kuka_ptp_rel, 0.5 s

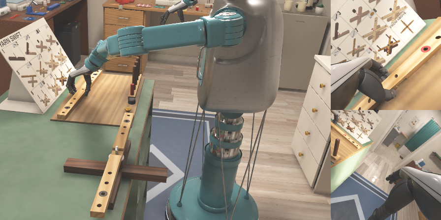R joints 46 124 -49 138 81 -34 37, 349 -419 1016, 0 0 -100, 100 0 0, 96, tips 15 -12 123, 21 106 124, 4 106 125. L joints 89 22 -109 75 48 -52 79, 633 130 825, 0 0 -100, -100 -6 0, 31, tips 15 -23 125, 24 -69 125, 6 -68 126. Torso joints 286. Base. Camera 75 1348 1436, 14 -88 -46, -98 -19 8

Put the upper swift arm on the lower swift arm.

L: PTP_REL {A1 0.32, A2 0.27, A3 0.12, A4 0.46, A5 0.19, A6 -0.28, A7 -0.12}
L: GRIP(11.3)
L: SET_thumb({thumb_x 3.1, thumb_y -32.7, thumb_z -13.1})
L: SET_index({index_x -1.9, index_y 15.3, index_z -4.9})
L: SET_middle({middle_x -0.9, middle_y 15.9, middle_z -6.9})
